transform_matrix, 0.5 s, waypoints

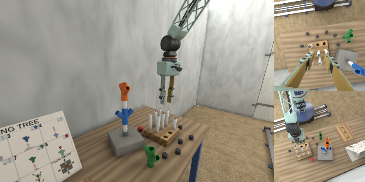R 871 -204 266, 0 1 -100, 29 96 1, 46. Camera 511 494 534, 63 -73 -27, -75 -66 1
matrix: -0.958 0.287 0.001 0.871 0.287 0.958 0.006 -0.204 0.001 0.006 -1.000 0.266; gripper: 0.046

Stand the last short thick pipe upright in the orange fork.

matrix: -0.966 0.258 0.000 0.830 0.258 0.966 0.000 -0.271 -0.001 0.000 -1.000 0.141
